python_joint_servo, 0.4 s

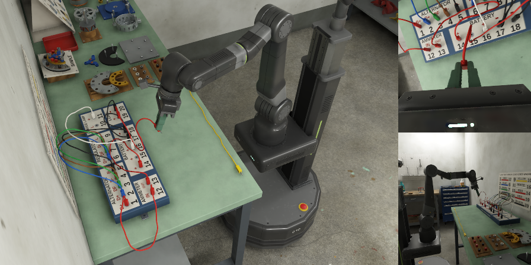R joints -17 17 70 -4 71 31, 583 76 195, 37 5 -93, -21 -97 -13, 11. Torso joints 275. Base. Camera 826 958 1146, -27 -62 -74, -91 42 -1
arm.servo_j([-0.294, 0.295, 1.228, -0.066, 1.239, 0.545])
arm.gripper.move(0.011)
torso.move(0.275)
base.move(0.000, 0.000, 0.000)

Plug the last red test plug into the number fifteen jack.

arm.servo_j([-0.258, 0.288, 1.455, -0.280, 0.693, 0.454])
arm.gripper.move(0.000)
